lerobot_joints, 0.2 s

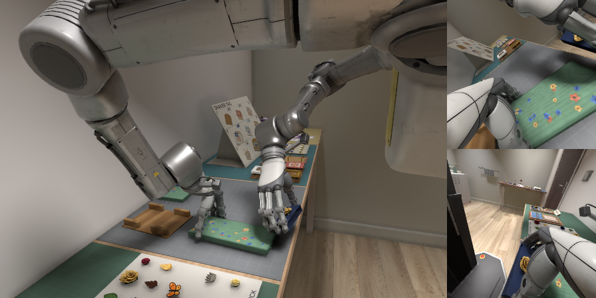R joints 59 55 -90 132 85 -38 -7, 330 -69 72, -39 -1 -92, -4 100 1, 104, tips 9 -12 131, 25 111 134, 7 112 134, -11 112 131. L joints 85 32 -126 91 -33 3 117, 529 -10 20, 0 5 -100, -16 99 5, 104, tips 9 11 132, 25 -110 135, 7 -110 135, -11 -111 132. Torso joints 785. Camera 97 542 426, 55 -79 -27, -83 -56 -4
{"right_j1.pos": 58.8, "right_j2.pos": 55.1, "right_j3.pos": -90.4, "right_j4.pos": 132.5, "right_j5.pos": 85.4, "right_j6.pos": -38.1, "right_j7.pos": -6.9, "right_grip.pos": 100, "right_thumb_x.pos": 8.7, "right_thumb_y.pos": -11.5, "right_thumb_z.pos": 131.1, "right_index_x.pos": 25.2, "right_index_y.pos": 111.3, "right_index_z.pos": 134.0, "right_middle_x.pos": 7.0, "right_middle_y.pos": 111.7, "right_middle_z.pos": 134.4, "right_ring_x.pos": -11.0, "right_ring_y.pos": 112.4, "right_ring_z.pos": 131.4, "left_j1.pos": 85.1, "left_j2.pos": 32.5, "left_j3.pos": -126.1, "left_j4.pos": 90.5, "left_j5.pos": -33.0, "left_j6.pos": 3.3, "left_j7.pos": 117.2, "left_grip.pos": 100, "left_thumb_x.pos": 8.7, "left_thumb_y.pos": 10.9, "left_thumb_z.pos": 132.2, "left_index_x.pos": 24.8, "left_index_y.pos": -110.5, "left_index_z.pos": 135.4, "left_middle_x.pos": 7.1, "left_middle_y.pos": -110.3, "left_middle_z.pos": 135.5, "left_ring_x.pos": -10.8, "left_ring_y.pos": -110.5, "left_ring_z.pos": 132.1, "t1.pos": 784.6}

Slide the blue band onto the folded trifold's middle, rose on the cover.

{"right_j1.pos": 58.2, "right_j2.pos": 51.4, "right_j3.pos": -91.7, "right_j4.pos": 132.6, "right_j5.pos": 81.0, "right_j6.pos": -37.0, "right_j7.pos": -0.1, "right_grip.pos": 89, "right_thumb_x.pos": 7.7, "right_thumb_y.pos": 1.5, "right_thumb_z.pos": 133.1, "right_index_x.pos": 24.2, "right_index_y.pos": 99.3, "right_index_z.pos": 137.0, "right_middle_x.pos": 6.8, "right_middle_y.pos": 103.7, "right_middle_z.pos": 135.0, "right_ring_x.pos": -11.1, "right_ring_y.pos": 109.0, "right_ring_z.pos": 131.9, "left_j1.pos": 85.2, "left_j2.pos": 32.2, "left_j3.pos": -126.3, "left_j4.pos": 90.4, "left_j5.pos": -32.9, "left_j6.pos": 3.4, "left_j7.pos": 117.3, "left_grip.pos": 87, "left_thumb_x.pos": 2.7, "left_thumb_y.pos": -3.1, "left_thumb_z.pos": 134.2, "left_index_x.pos": 24.7, "left_index_y.pos": -107.3, "left_index_z.pos": 136.4, "left_middle_x.pos": 7.9, "left_middle_y.pos": -107.2, "left_middle_z.pos": 136.3, "left_ring_x.pos": -10.8, "left_ring_y.pos": -109.0, "left_ring_z.pos": 132.1, "t1.pos": 785.0}
